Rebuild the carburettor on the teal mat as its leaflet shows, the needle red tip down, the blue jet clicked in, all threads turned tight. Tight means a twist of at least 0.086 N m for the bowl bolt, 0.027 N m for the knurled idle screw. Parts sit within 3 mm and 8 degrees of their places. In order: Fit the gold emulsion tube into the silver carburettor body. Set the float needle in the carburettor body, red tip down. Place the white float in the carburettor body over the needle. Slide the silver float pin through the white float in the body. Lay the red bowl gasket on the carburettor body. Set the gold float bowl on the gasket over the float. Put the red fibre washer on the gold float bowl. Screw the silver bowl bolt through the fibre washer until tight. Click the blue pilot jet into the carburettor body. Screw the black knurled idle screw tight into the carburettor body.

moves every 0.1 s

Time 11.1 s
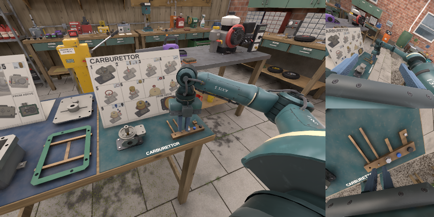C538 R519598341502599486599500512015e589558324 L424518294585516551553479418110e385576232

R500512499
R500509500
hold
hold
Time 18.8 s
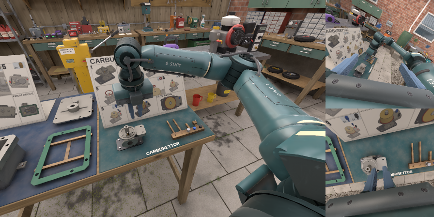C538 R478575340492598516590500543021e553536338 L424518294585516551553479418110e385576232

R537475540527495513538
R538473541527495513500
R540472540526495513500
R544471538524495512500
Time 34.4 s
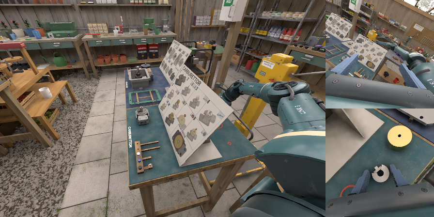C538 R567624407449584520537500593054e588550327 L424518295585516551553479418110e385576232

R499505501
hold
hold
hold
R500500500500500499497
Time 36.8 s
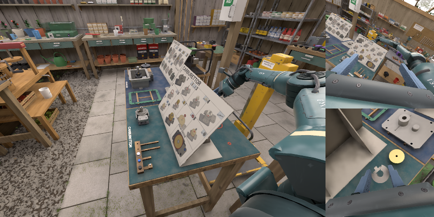C538 R563600409439576522534499594044e594542323 L424518295585516551553479418110e385576232

R488444504503497510500
R487443504503497510500e498484502
R487444504503497510500
R485444504503497509500
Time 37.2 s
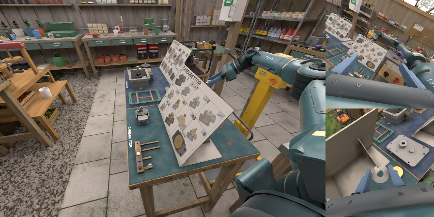C538 R558579411430567523530500595044e594535323 L424518295585516551553479418110e385576232

R483445504503497509500
R478446503503496510500
R473449502502496510500
R467454501502496509500
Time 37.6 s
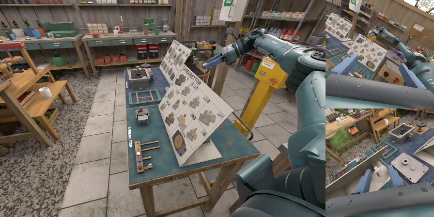C538 R549554412419555521525500597044e589531325 L424518295585516551553479418110e385576232

R459462499502495508500
R453472497502495506500
R447487495501495504500
R446500494501495502500
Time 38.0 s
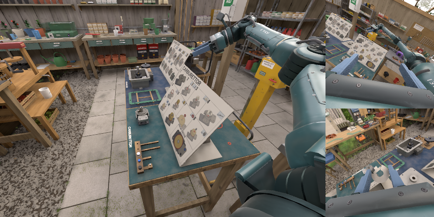C538 R530542410413547516518500598044e585528327 L424518295585516551553479418110e385576232

R446511493500495500500e490498504
R448517492500496498500
R450523491499498496500
R453528490499499495500
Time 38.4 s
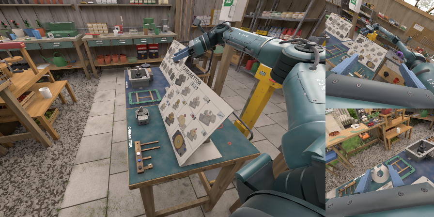C538 R508548407414550511512500599044e581528330 L424518295585516551553479418110e385576232

R456531489499500493500
R459535488499500491500
R462538488499501490500
R465541488498503489500
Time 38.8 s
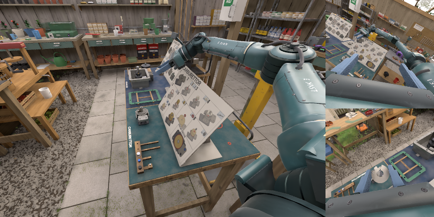C538 R490563401420560510513500599044e575528332 L424518295585516551553479418110e385576232

R468543487498504488500e479494507
R470544486498504487500e475492507
R471545486498504486500e470493507
R472545486497504486500
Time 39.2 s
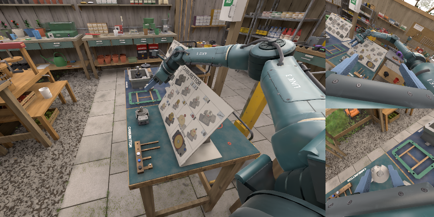C538 R477581395434574512518500598044e565526335 L424518295585516551553479418110e385576232

R473544487497504487500
R476542488498504488500e466507506
R485531493499503492500
R494520497
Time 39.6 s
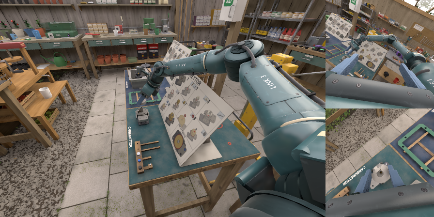C538 R468598390447584513523499597044e552528337 L424518295585516551553479418110e385576232

R500508500
hold
hold
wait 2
R500503500
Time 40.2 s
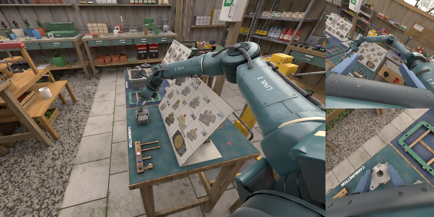C538 R468600390448584513524499597044e551529337 L424518295585516551553479418110e385576232

R499507500499499500500
R499509500
R499508501499500500500
hold
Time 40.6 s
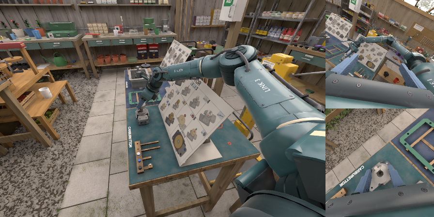C538 R468603390448584512523500597044e550531337 L424518295585516551553479418110e385576232

hold
hold
R499502500
R499505499500500501500
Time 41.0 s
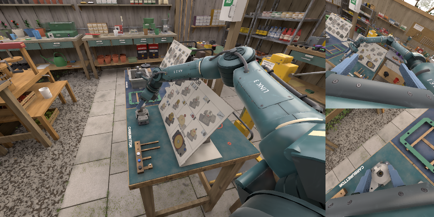C538 R467604390447584512523501597044e550532338 L424518295585516551553479418110e385576232

R499506499
R500505500
R499505500
R499507500
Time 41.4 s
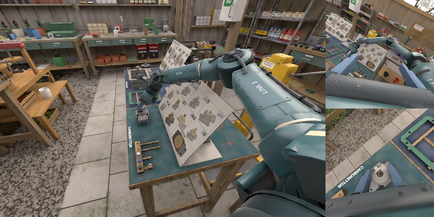C538 R467607390447584512523501597044e550533338 L424518295585516551553479418110e385576232

R500508500
R501509500
R501507500
R500506500
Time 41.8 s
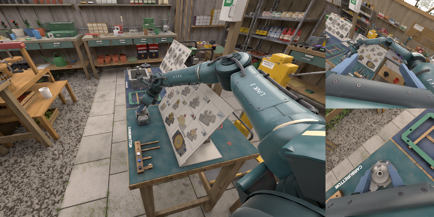C538 R467610390447584512523501597044e549535338 L424518295585516551553479418110e385576232

R500504500
hold
hold
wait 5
R501500500500500500510
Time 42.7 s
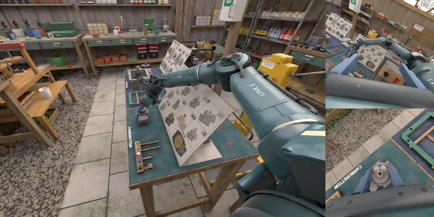C538 R467611390447584512523501597044e549536338 L424518295585516551553479418110e385576232

hold
hold
hold
hold
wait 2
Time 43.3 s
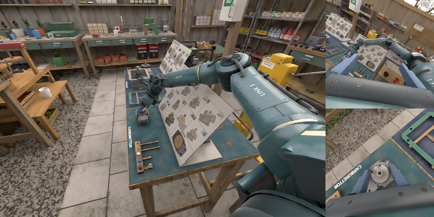C538 R467611390447584512523501597054e550536338 L424518295585516551553479418110e385576232

R501496499 L505506503500499501460
R503490499 L510515506500498502460
R507481499 L519526511499497504460
R511472498500500501500 L525535515499495506460
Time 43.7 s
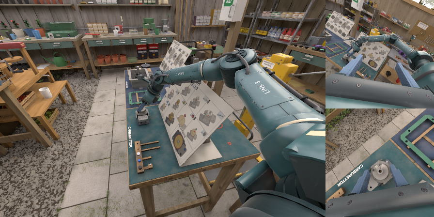C538 R469607390447584512523501597054e552533338 L429524297583519553556480419088e387579231

R517461499500499504500 L529540518499494506460
R522455498501499505520 L530542518499494506460
R525452498501499506500e535479490 L531543519499494507460e514520497
R525452497501499506500e534482488 L531543518499494507460e515518499
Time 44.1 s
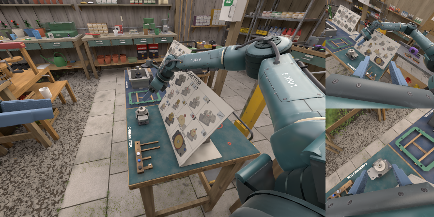C538 R479586389441579513522501598070e565525335 L442544306575528560565485426047e392588229

R526453498501500506500 L530543518498494507464e515517500
R527454498501500506500 L530543519498494507500
R530455497501500506500 L530543519499494507500
R533458496501500505500 L531543518499494507500
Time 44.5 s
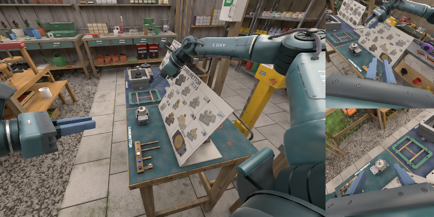C538 R491567388434574514522501598074e579521329 L455562314567536565572490432016e398594229

R536461496501501505500 L530542518498494507500
R539464496501502506500 L530542518498494507500
R542467495501503506500 L529541518499495507500
R544470494501503505500 L527539517499495506500
